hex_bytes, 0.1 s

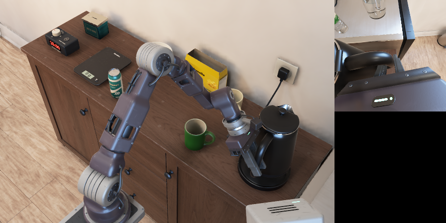R 261 964 642, 45 80 -39, -55 -9 -83, 23. Camera 1134, -1 74 67, 100 2 0

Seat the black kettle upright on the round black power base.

7E77FC8267F67FD806FFF
